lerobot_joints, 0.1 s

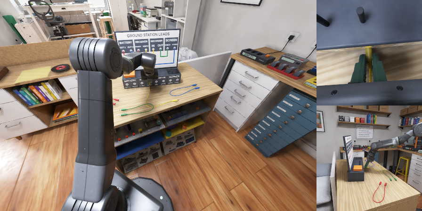R joints 68 47 57 9 53 -21, 289 -666 54, 26 -31 -91, -77 -63 0, 10. Torso joints 356. Base. Head -60 45. Camera -129 -74 540, 35 -61 -71, -87 -50 0
{"j1.pos": 67.9, "j2.pos": 46.9, "j3.pos": 57.5, "j4.pos": 8.7, "j5.pos": 52.8, "j6.pos": -21.0, "grip.pos": 9, "t1.pos": 356.4, "forward.pos": 0.0, "left.pos": 0.0, "turn_left.pos": 0.0, "pan.pos": -59.9, "tilt.pos": 44.9}

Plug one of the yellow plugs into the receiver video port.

{"j1.pos": 68.0, "j2.pos": 46.8, "j3.pos": 57.6, "j4.pos": 8.9, "j5.pos": 52.9, "j6.pos": -21.2, "grip.pos": 27, "t1.pos": 356.5, "forward.pos": 0.0, "left.pos": -0.1, "turn_left.pos": 0.0, "pan.pos": -59.9, "tilt.pos": 44.9}
